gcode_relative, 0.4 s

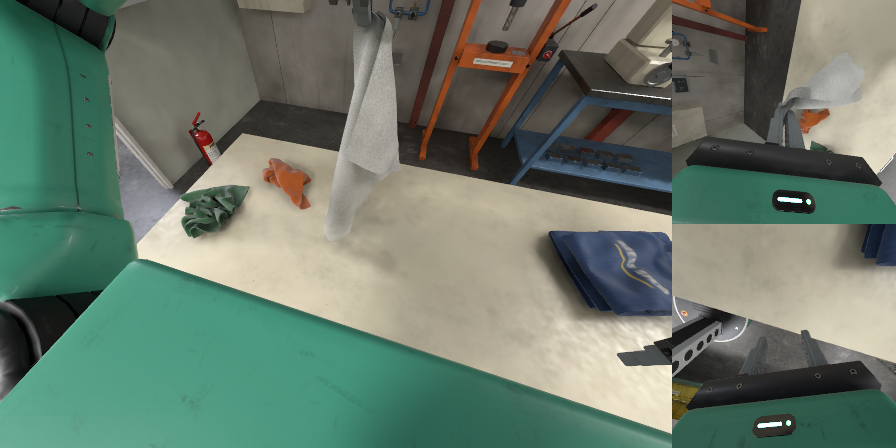R 329 -501 1020, 1 1 -100, 48 -88 0, 50. L 554 109 1405, 64 -1 -77, -77 0 -64, 5. Base. Head 17 54. Camera 124 18 1491, 55 17 -82, 30 -95 0

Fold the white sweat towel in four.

T1 G91 G1 X-0.5 Y0.0 Z0.2
T2 G91 G1 X-0.3 Y0.1 Z0.1 A0.0 B0.0 C0.0 S4.7
M100 (base) -0.4 -87.8 0.0
